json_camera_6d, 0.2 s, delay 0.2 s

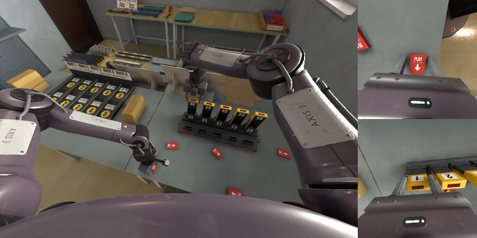R 83 -106 720, 1 57 82, 96 23 -17, 57. L -136 249 668, 0 58 81, -36 76 -54, 58. Base. Head 0 54. Camera 1550, 0 -58 -81
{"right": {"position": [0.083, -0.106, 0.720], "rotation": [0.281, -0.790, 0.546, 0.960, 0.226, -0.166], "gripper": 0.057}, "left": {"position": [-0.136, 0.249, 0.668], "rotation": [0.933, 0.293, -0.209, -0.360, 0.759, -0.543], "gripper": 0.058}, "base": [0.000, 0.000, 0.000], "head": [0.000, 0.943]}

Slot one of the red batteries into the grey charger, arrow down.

{"right": {"position": [0.082, -0.104, 0.723], "rotation": [0.280, -0.791, 0.545, 0.960, 0.225, -0.166], "gripper": 0.068}, "left": {"position": [-0.137, 0.248, 0.668], "rotation": [0.933, 0.292, -0.210, -0.360, 0.757, -0.546], "gripper": 0.003}, "base": [0.000, 0.000, 0.000], "head": [-0.001, 0.943]}
